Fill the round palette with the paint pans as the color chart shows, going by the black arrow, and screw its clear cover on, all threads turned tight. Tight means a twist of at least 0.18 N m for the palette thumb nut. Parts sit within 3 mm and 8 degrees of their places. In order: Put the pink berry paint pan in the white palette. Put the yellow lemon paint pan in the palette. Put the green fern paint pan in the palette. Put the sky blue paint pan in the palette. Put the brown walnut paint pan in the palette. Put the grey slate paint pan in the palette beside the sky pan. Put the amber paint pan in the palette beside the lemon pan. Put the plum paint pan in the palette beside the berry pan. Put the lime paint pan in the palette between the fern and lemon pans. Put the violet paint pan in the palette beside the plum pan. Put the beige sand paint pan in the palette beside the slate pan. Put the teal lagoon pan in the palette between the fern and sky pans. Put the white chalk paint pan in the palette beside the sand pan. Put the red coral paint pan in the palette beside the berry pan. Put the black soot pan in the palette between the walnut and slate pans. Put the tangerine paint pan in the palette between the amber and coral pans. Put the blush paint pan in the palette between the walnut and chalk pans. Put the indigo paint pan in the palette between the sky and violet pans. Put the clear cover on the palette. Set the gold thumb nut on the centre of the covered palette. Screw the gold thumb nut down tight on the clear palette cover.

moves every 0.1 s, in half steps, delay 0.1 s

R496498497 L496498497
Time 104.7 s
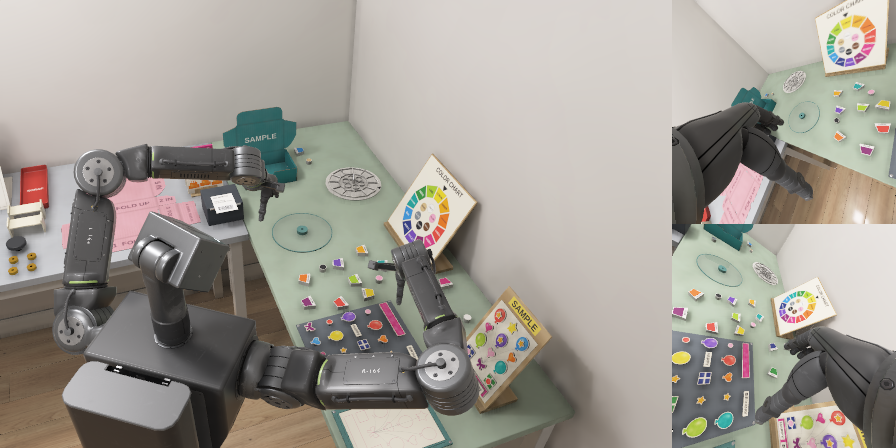C540 R549752497500600500524500597081t513490603i518589604m503590605r489590602l476588586e554708400 L466727538500600500475500403081t513510603i518411604m503410605r489410602l476412586e386679495

R496492497 L496492497
R496478497e500482502 L496478499e502484500
R498460498e500466502 L498462500e502466500
R498448500e502450502 L498448498e502452500
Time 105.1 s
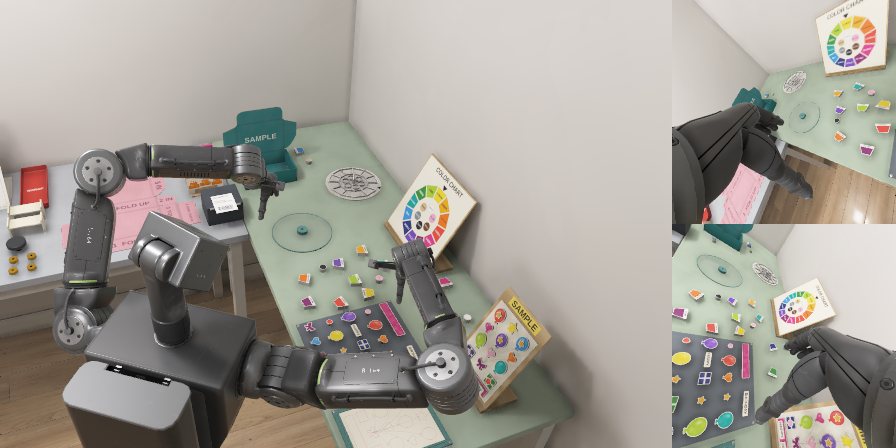C540 R549750497500600500524500597081t513490603i518589604m503590605r489590602l476588586e554708399 L466725538500600500475500403081t513510603i518411604m503410605r489410602l476412586e386678495

R498448498e502448502 L496448497e502448502
R496458497e502456502 L496458497e502456502
hold
hold
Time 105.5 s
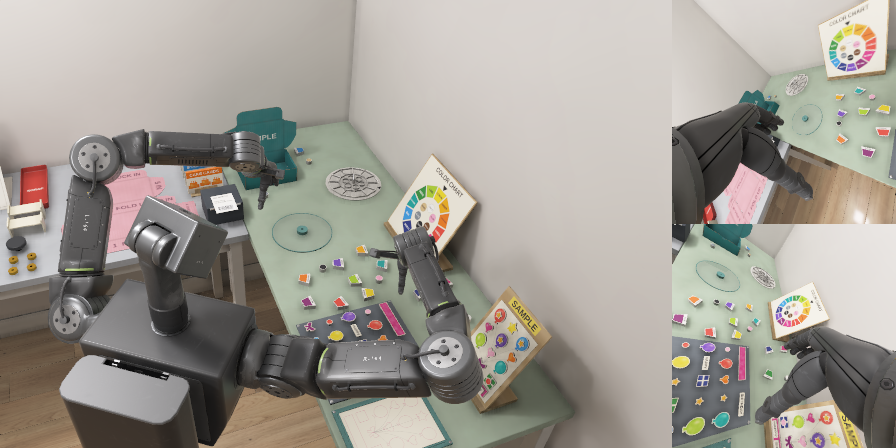C540 R549742497500600500524500597081t513490603i518589604m503590605r489590602l476588586e554700400 L466718538500600500475500403081t513510603i518411604m503410605r489410602l476412586e386670495

R498496500
hold
hold
hold
hold
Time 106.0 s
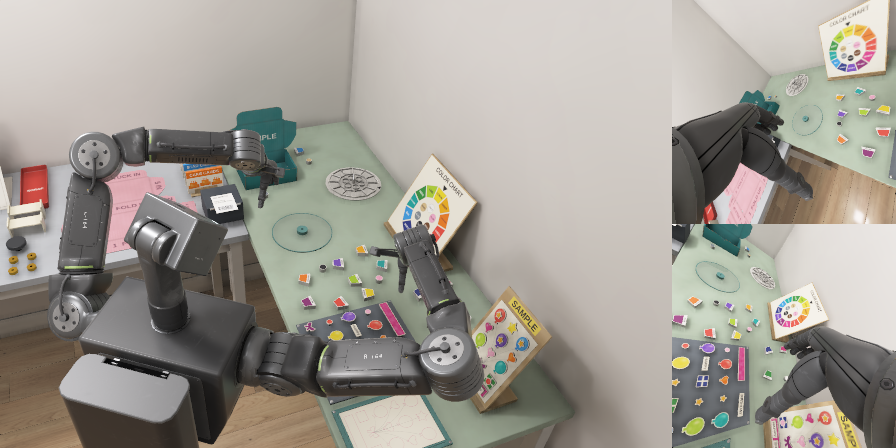C540 R549742497500600500524500597081t513490603i518589604m503590605r489590602l476588586e554699400 L466717538500600500475500403081t513510603i518411604m503410605r489410602l476412586e386669495

Ri499500500m500489500r500496501
Ri497500500m500467492r500476499l501487505
Ri496500500m501452473r501449481l504461502
Ri496500500m502460461r502450459l506447481
Rm502479466r503470456l504459462
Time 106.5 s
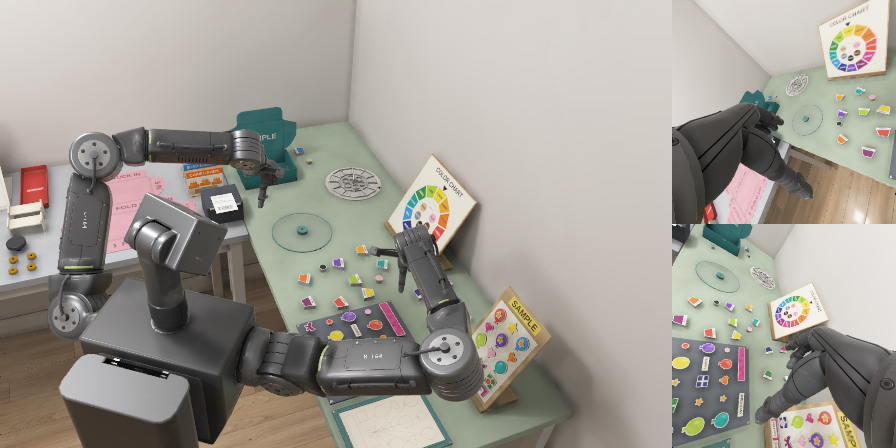C540 R549742497500600500524500597066t513490603i515589604m504548589r488551594l478561591e554699400 L466717538500600500475500403081t513510603i518411604m503410605r489410602l476412586e386669495

Rl503483464
Rm500499493l501498482
Rr500501497
Rr500500499l501500498
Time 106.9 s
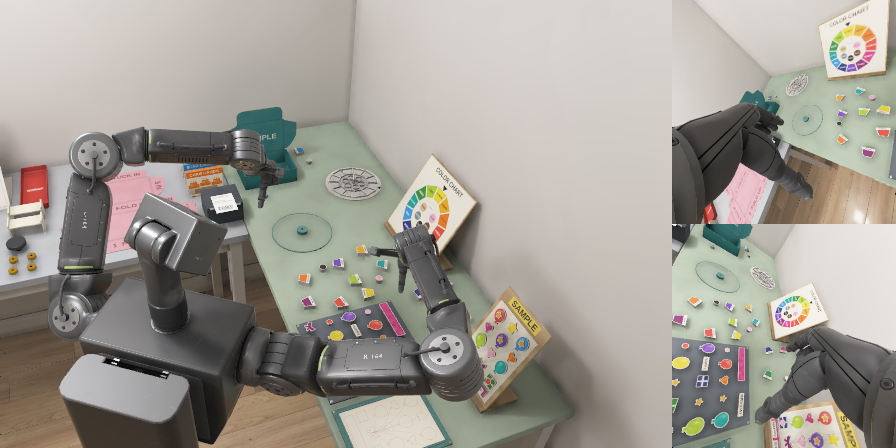C540 R549742497500600500524500597060t513489603i513588604m505536562r491534556l482532553e554699400 L466717538500600500475500403081t513510603i518411604m503410605r489410602l476412586e386669495

Rr500500499 Li499500500m500511500r500504501
Li497500500m500533492r500524499l501513505
Rl500500499 Li496500500m501548473r501551481l504539502
Li496500500m502540461r502550460l506553481
Lm502520466r503530456l504541462
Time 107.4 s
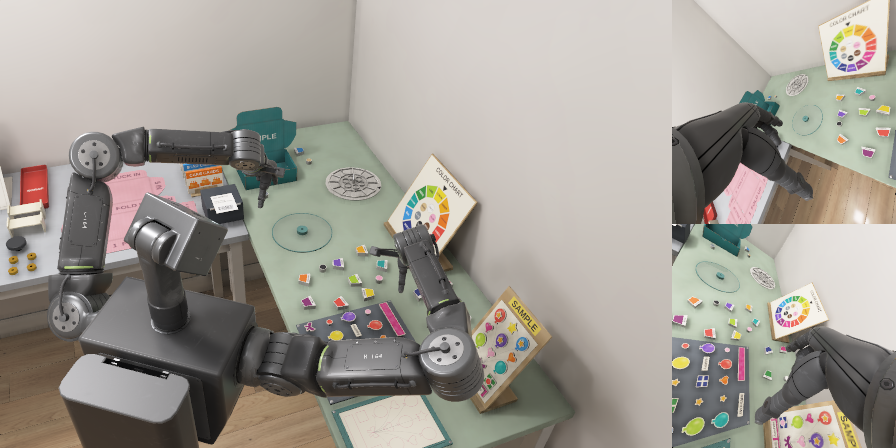C540 R549742497500600500524500597060t513489603i513588604m505536562r491533556l482532551e554699400 L466717538500600500475500403066t513510603i514411604m504452589r489449594l478438591e386669495

Ll503517464
Rl500501499 Lm500501493l501502482
Lr500499497
Lr500500499l501500498 B501501499
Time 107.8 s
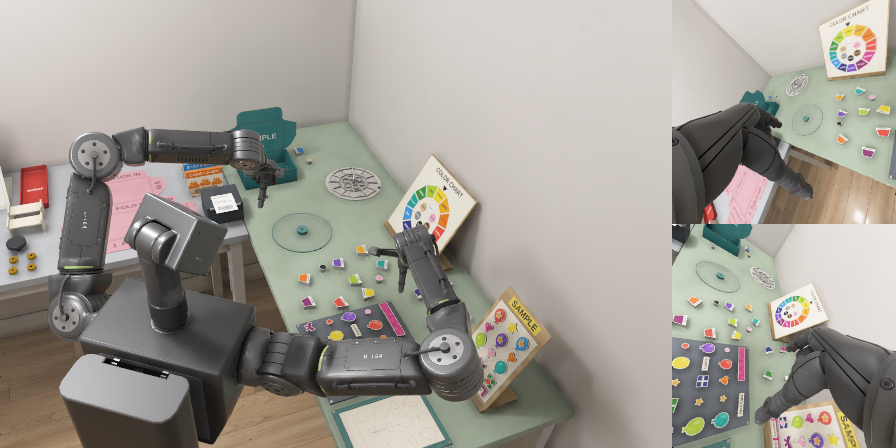C540 R549742497500600500524500597060t513489603i513588604m505536562r491533556l482533550e554699400 L466717538500600500475500403060t513511603i513412604m505463563r492466557l482468553e386669495

Lr500500499 B503503494
B508506486
Ll500500499 B513511477
B519515469
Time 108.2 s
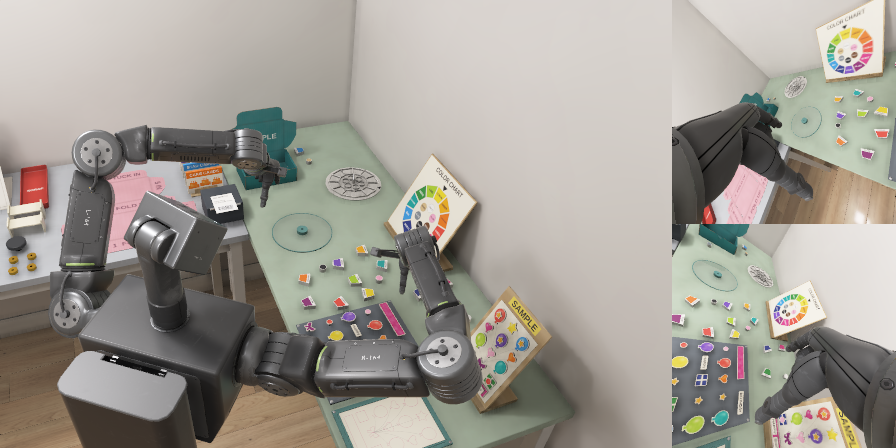C540 R550742496500600500527500596060t513489603i513588604m505536562r491533556l482533550e553698399 L468717539500600500473500404060t513511603i513412604m505463562r492466556l483468551e387669498

B523518462
B528521455
B532525447
B536527440
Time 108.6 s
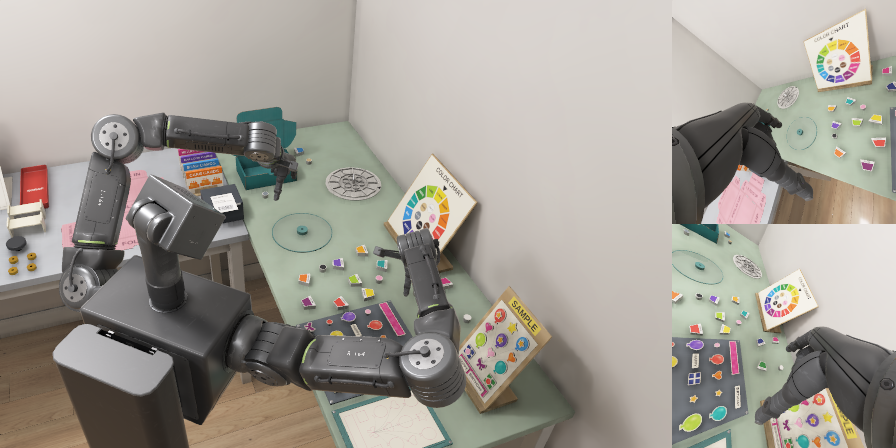C540 R554742493500600500538500592060t513489603i513588604m505536562r491533556l482533550e546698397 L478717546500600500461500408060t513511603i513412604m505463562r492466556l482468551e391669514

B539529435
B542531431
L498500500 B545534426
B548535422
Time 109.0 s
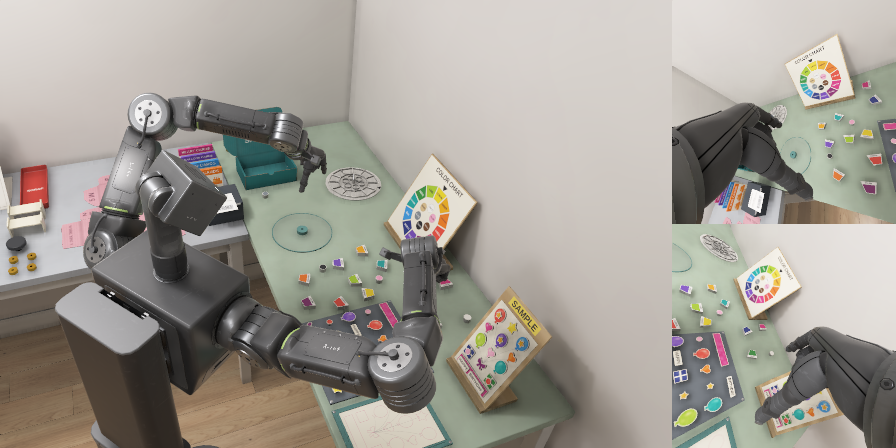C540 R559742487500600500556500583060t513489603i513588604m505536562r491533556l482533550e533699394 L496717554500600500444500417060t513511603i513412604m505463562r492466556l482468551e404669538

B549536419
B550536418
B551537417
B552537416
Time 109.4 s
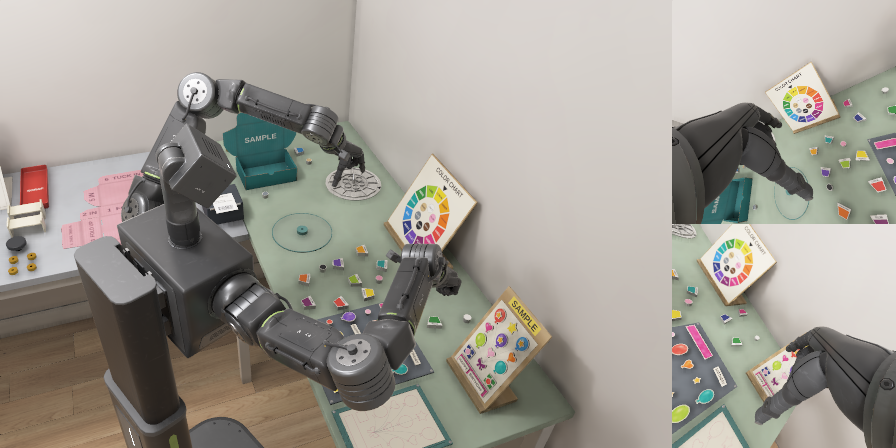C540 R565742479500600500574500567060t513489603i513588604m505536562r491533556l482533550e517699395 L519717559500600500425500433060t513511603i513412604m505463562r492466556l482468551e426669565

B551537417
B550536419
B548535421
B546534424
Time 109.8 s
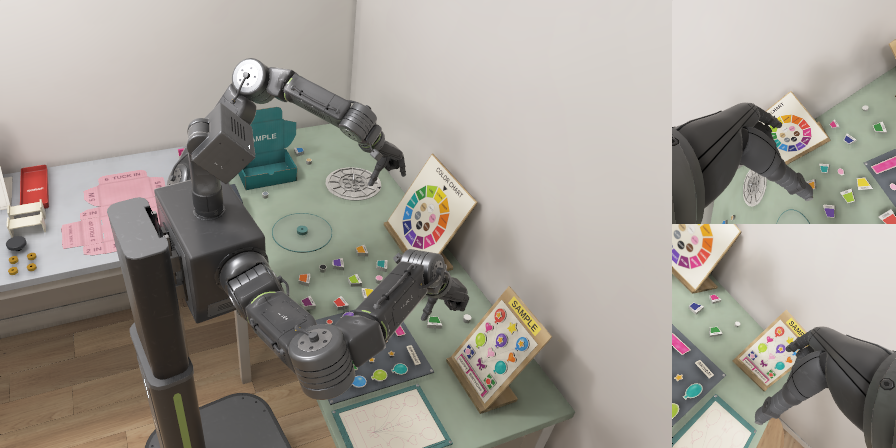C540 R568742469500600500588500547060t513489603i513588604m505536562r491533556l482533550e501699399 L543717558500600500411500454060t513511603i513412604m505463562r492466556l482468551e455669587

B544532428
B541530433
B537528439
B533526445
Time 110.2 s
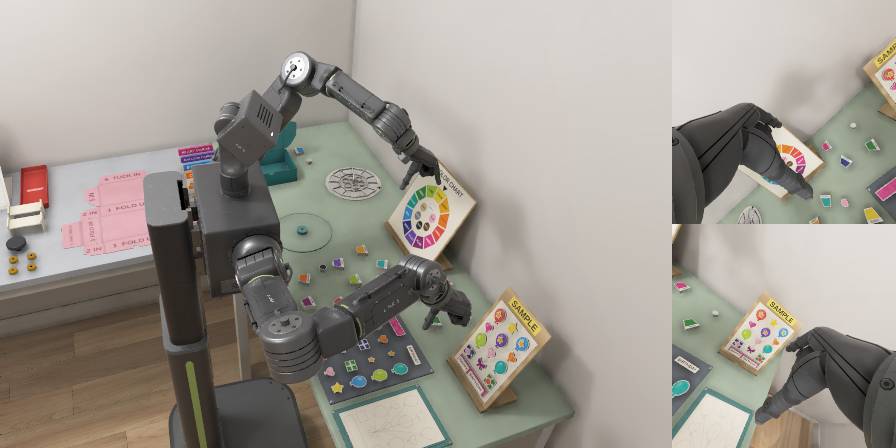C540 R569742460500600500596500527060t513489603i513588604m505536562r491533556l482533550e488699406 L563717552500600500404500473060t513511603i513412604m505463562r492466556l482468551e483669600

B529523451
B525519458
B521516466
B516512474
